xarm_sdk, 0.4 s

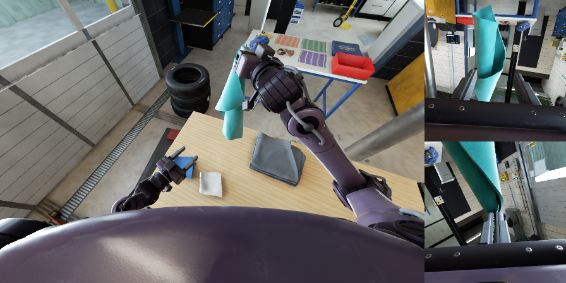R 567 -95 1422, 97 21 -9, -18 95 26, 2. L 397 98 1102, 79 -61 -9, 61 79 0, 61. Base. Head 0 58. Camera 123 0 1639, 53 0 -85, 0 -100 0
right.set_servo_cartesian([566.8, -95.4, 1421.6, 109.5, 74.2, 120.9])
right.set_gripper_position(18)
left.set_servo_cartesian([397.4, 98.0, 1101.6, -179.7, 84.9, 142.5])
left.set_gripper_position(469)
base.move(0.0, 0.0, 0.0)
head.move(0.1, 57.9)

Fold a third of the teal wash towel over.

right.set_servo_cartesian([566.8, -95.4, 1421.8, 109.1, 74.1, 120.5])
right.set_gripper_position(0)
left.set_servo_cartesian([397.4, 98.1, 1101.7, -179.3, 84.8, 143.0])
base.move(-0.1, 0.0, 0.0)
